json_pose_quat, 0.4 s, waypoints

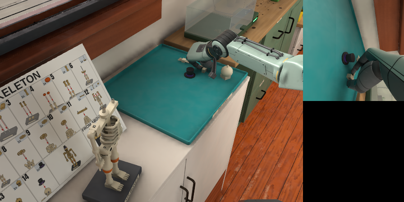R 499 -292 27, -7 -58 -81, 99 -11 0, 12, tips 20 34 149, 21 78 151, 8 52 90, -13 49 80. Camera 165 718 694, 38 -68 -63, -87 -49 0
{"arm": {"position": [0.499, -0.292, 0.027], "rotation": [0.203, 0.709, 0.635, -0.230], "gripper": 0.012, "thumb": [0.020, 0.034, 0.149], "index": [0.021, 0.078, 0.151], "middle": [0.008, 0.052, 0.090], "ring": [-0.013, 0.049, 0.080]}}

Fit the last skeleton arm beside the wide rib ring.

{"arm": {"position": [0.498, -0.292, 0.023], "rotation": [0.204, 0.709, 0.635, -0.229], "gripper": 0.009, "thumb": [0.020, 0.037, 0.149], "index": [0.021, 0.075, 0.151], "ring": [-0.013, 0.049, 0.079]}}
